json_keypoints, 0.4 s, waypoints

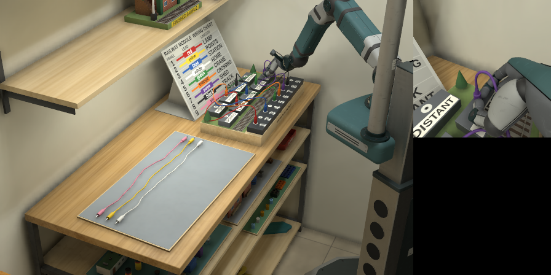R 761 -49 890, 50 43 -75, 68 -73 3, 1, tips 20 34 107, 19 56 108, 7 45 63. Base. Camera -1201 1540 2102, 71 -47 -52, -55 -84 0
{"arm": {"points": [701.3, -100.2, 980.6, 754.2, -41.0, 890.0, 768.5, -56.4, 890.7], "thumb": [19.6, 34.3, 106.6], "index": [18.6, 55.5, 107.9], "middle": [6.5, 45.1, 63.2]}, "base": [0.0, 0.0, 0.000]}

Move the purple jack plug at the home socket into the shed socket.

{"arm": {"points": [701.9, -99.4, 978.3, 755.0, -40.5, 887.7, 768.6, -55.1, 888.4], "thumb": [20.6, 54.4, 94.3], "index": [23.0, 36.6, 95.1], "middle": [6.5, 45.2, 63.3]}}
